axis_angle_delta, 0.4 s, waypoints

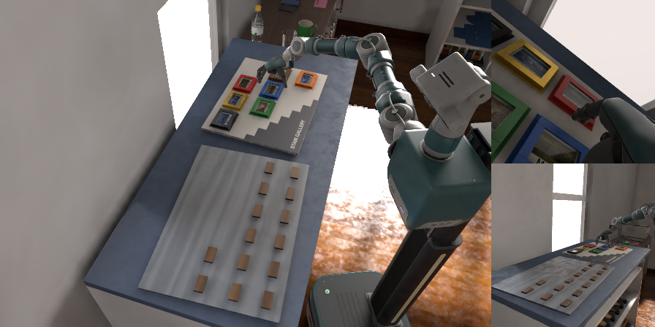R 311 -781 57, 0 0 -100, 89 -45 0, 96, tips 15 -11 123, 23 103 125, 6 109 124, -10 40 66, -21 39 60. Base. Camera 601 617 1144, -8 -65 -75, -99 11 1

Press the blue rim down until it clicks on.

position: -3.4 1.1 5.1; rotation: -0.19 -0.88 -0.44 0.1; thumb: 0.0 0.1 0.1; index: 0.0 -0.1 0.0; middle: 0.0 -0.6 0.1; ring: 0.0 0.0 0.0; little: 0.0 0.0 0.0
base: 0.0 0.0 0.0
